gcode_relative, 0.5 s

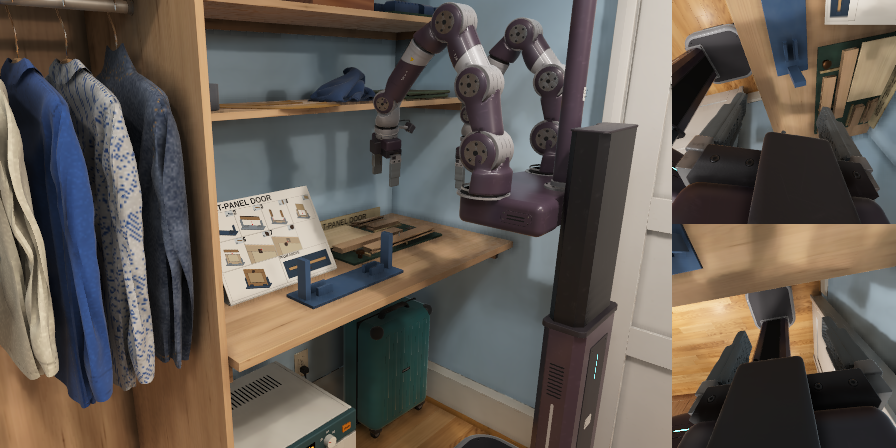R 305 -157 1163, 0 0 -100, 0 -100 0, 94. L 387 173 1222, 14 -15 -98, 92 -35 18, 94. Base. Camera -595 1360 1514, 68 -68 -28, -71 -71 -1

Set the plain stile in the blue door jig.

T1 G91 G1 X5.4 Y-4.1 Z-2.0 A0.2 B0.4 C0.0 S94.0
T2 G91 G1 X5.7 Y-4.2 Z-1.1 A0.2 B0.3 C0.0 S94.0
M100 (base) 83.7 -41.2 -1.3
